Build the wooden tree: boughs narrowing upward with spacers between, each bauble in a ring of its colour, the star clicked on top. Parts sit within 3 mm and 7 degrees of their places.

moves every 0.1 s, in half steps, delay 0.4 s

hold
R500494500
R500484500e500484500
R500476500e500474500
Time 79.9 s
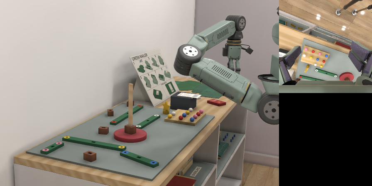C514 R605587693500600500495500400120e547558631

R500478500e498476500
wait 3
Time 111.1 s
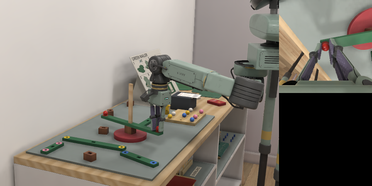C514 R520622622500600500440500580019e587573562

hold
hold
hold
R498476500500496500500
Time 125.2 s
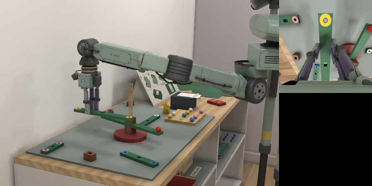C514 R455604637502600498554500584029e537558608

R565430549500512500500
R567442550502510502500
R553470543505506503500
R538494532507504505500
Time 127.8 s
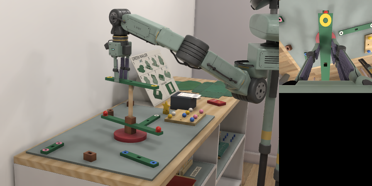C514 R481581657501600499567500574029e547546602

R500516500
R500534500
R500552500
R500560500
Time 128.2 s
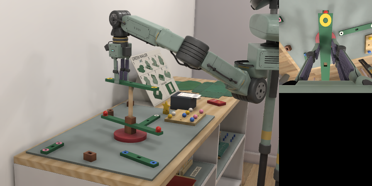C514 R481583657501600499567500574029e547546602

R500566500
R500566498
R500566500
R500562500
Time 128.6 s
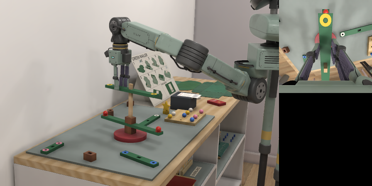C514 R481593657501600499567500574029e547550599

R500556500
R500546500
R500534500
R500520500
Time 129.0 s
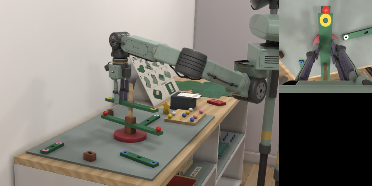C514 R481608657501600499567500574029e546557596

hold
R500502498500500500511
hold
R500500500
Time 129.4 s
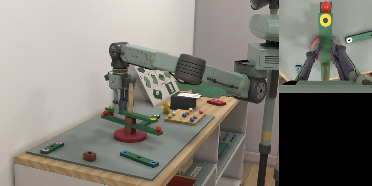C514 R481616657501600499567500574029e545560595

hold
hold
hold
R501478504500506500500
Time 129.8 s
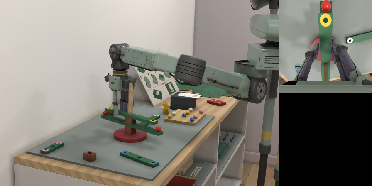C514 R481616657501600499567500574040e545561595

R505458511500514500500
R520460524500524500500
R538476541500532500500
R555494553500534500500
R569508558500534500493
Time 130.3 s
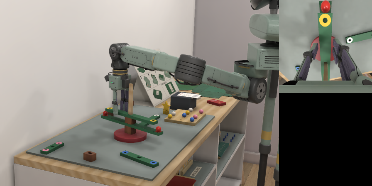C514 R481613658500600499569500572040e545559596

R575518561500534500500
R578520564502534498500
R579520566502534498500
R578520564502536498500
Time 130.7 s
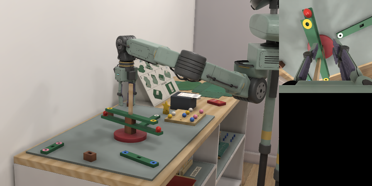C514 R491609667500600499584501554040e545557596

R578522562502536500500
R578522564502534500500
R578522562500534498500
R575522561500534498500
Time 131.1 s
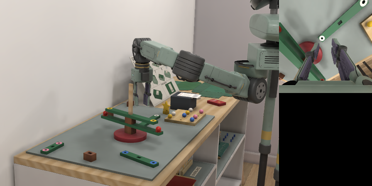C514 R508613681500600499595501530033e543558599

R568524556502534500500
R563528549502534500500
R543528533502530498500
R523526519502526498500
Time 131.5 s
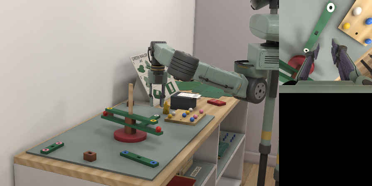C514 R525618695500600499600501503033e537559607

R510518508500516500500
R503506503500506500500
hold
hold
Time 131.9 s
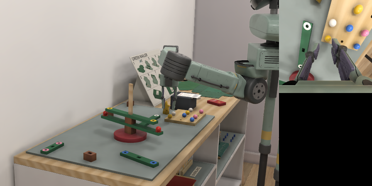C514 R537624704500600500598500479033e533562614

hold
hold
R500518500
R500534500
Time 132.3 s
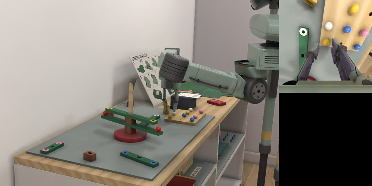C514 R538625705500600500597500474033e533563615

R500538500
R500534500500500500478
R502522500
R500510500
hold
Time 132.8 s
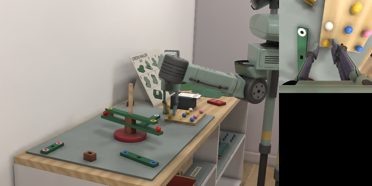C514 R537630705500600500597500474033e532565615

hold
hold
hold
hold
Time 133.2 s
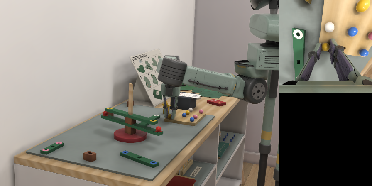C514 R538634705500600500597500474020e531566615

R500476500
R499450494
R490436467500498500500
R482438439
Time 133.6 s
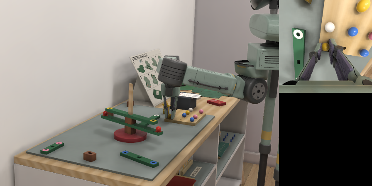C514 R538634705500600500597500474019e531566615

R477450417
R474464405
R473472401
R471474400
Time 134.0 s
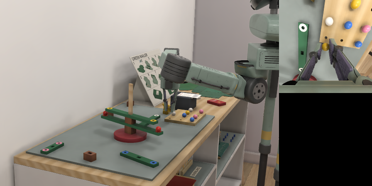C514 R535622698500600500597500475019e536562607

R470474398500498500500
R471476402
R471476400
R471476400e573482452
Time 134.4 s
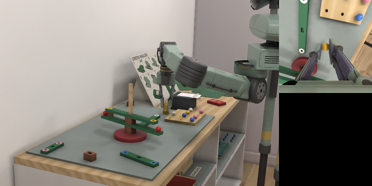C514 R529614677500600500597500475019e549563589

R471474400e573478459
R471474402498498500500e560494466
R471478400e559490472
R472484406e559478478
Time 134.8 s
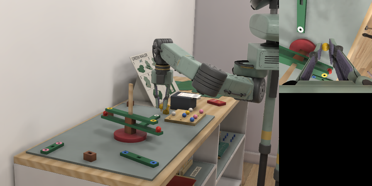C514 R523609654500600501597500476019e564564575

R480496429e540488487
R486506450
R493508477
hold
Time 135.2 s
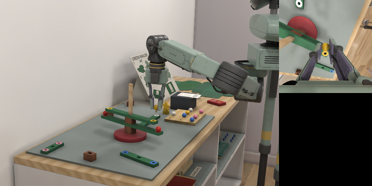C514 R517604633500600501597500477019e578561569

R500500500
R500500500
R500502500
R500510502
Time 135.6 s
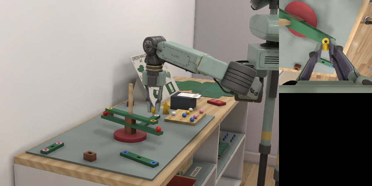C514 R515605626500600500597500477019e581562567

R500518502
R500518502
R500516500
R500516500
R500514500
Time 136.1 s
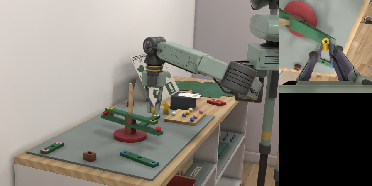C514 R515606626500600500597500477019e581563567

R500514500
R500512500
R500508500
hold
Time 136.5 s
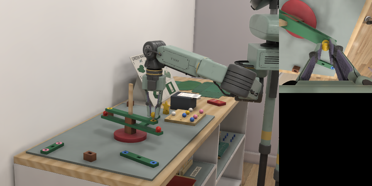C514 R515610626500600500597500477019e581565566

hold
hold
hold
R500500498
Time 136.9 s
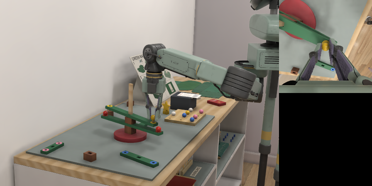C514 R515612626500600500597500477019e581566566

hold
R502500500
R502500502
R500500502
R498500502
R496500501
hold
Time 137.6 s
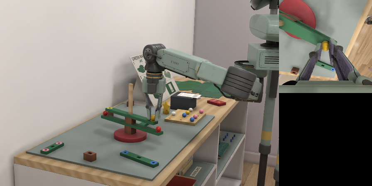C514 R515612626500600500597500477019e581566566

R500500498
hold
hold
R500500502
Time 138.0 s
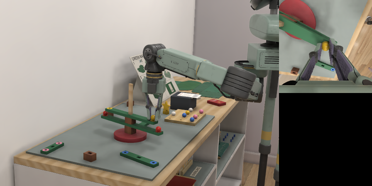C514 R515612626500600500597500477019e581565566

hold
hold
hold
R500500500500500500510
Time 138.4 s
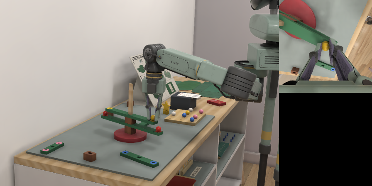C514 R515612626500600500597500477019e581566566

hold
hold
hold
hold
hold
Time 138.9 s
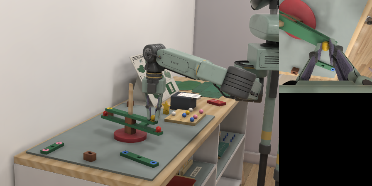C514 R515612627500600500597500477024e581565566

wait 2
R502476502
R506454509500502500500
R520460541500508500500
R533478574500512500500
R541496591500512500500
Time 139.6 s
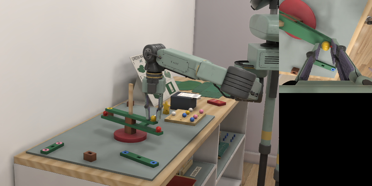C514 R515612627500600500597500477029e581565566

R544508595500510500504
R544516595500508498500
R545520596502508498500
R544520595502508500500
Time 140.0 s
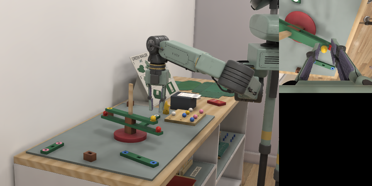C514 R520604638499600500596501471029e576560570

R543518591502508500500
R546520594502508500500e427506556
R544520595500508500500e421512559
R544520595502508500500e426504572
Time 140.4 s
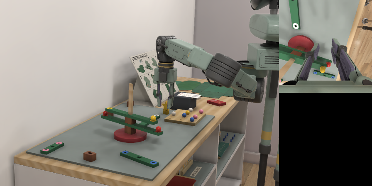C514 R530608658500600500594500465033e565556578

R544518593502508500500e424516581
R544520593502508500500e428516588
R542522593502508500500
R544520593502508500500e446506603
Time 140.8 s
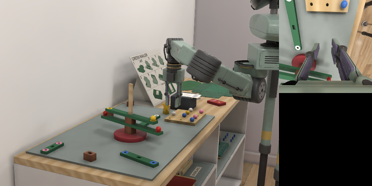C514 R540612679500600499591500459033e549555592

R544518593500508500500e443524611
R542524593502508500500e456518611
R538528586502510500500e472506601
R529528563502510500500
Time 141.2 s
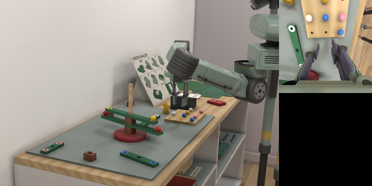C514 R550617699500600499589500453033e535557613

R519528539502508500500
R508518517
hold
R500500500
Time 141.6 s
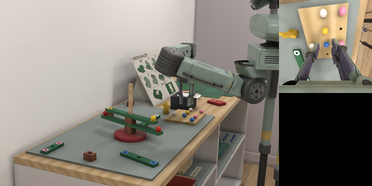C514 R559622719500600499585500447033e528560636

hold
R500504500
R500518498
R500532498
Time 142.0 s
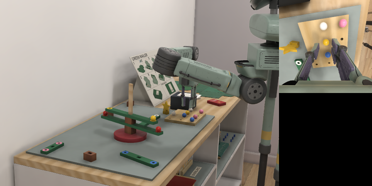C514 R561625722500600500584500445033e527561638

R500538498
R502534500500502500478
R500520500
R500510500
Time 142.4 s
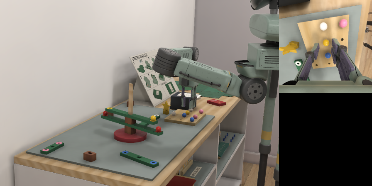C514 R561628722500600500584500445033e527562638

hold
hold
hold
hold
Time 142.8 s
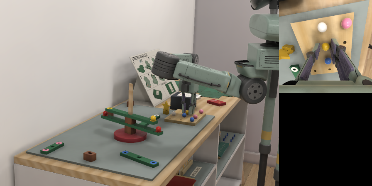C514 R561634722500600500583500444021e526565639

hold
R500476500
R495450497
R469440480
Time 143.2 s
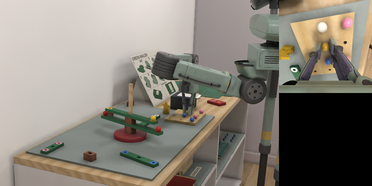C514 R561634722500600500583500444019e526565639

R441444464
R421454452
R412468448
R410476449
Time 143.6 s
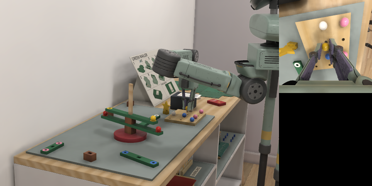C514 R558625720500600500583500444019e528561635

R410478447
R409480445
R410482447
R410480447
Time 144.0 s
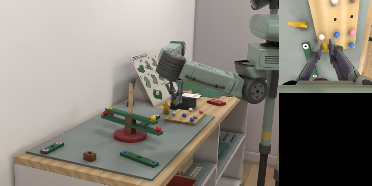C514 R540617710501600500583500444019e531562620

R412480446
R410480447
R410482449
R410482449
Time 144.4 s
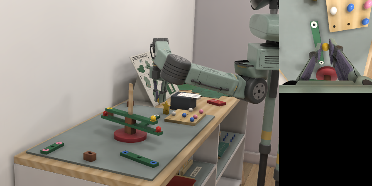C514 R520613698501600500583499444019e535564609

R409482445498498502500
R409482445
R410482447
R410482449
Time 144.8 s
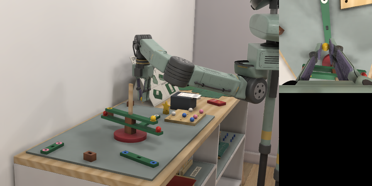C514 R500608686501600500583499444019e536565605

R416488454
R434500464
R455508475
R477508489
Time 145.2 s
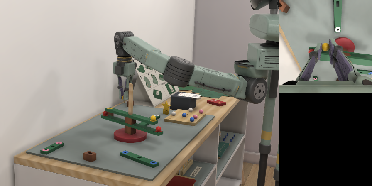C514 R480604674501600500584499445019e536564607

R494504499
hold
hold
R500510500
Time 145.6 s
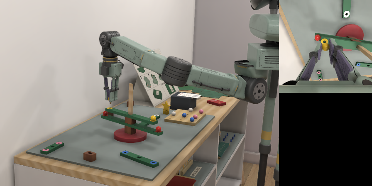C514 R469605667500600500584500445019e534565609

R498520502
R498522502
R500516502
R500514500
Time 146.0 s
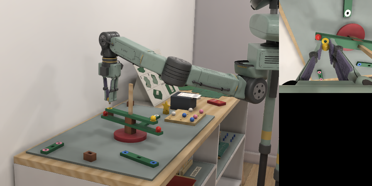C514 R469606668500600500584500445019e534565609

R500514500
R500514500
R500514500
hold
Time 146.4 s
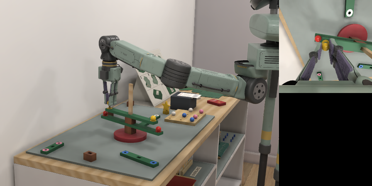C514 R469610668500600500584500445019e534567609

hold
hold
R500500500500500500510
hold
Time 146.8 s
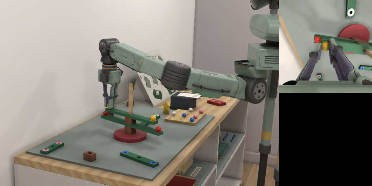C514 R469612668500600500584500445019e534569608

hold
hold
hold
hold
hold
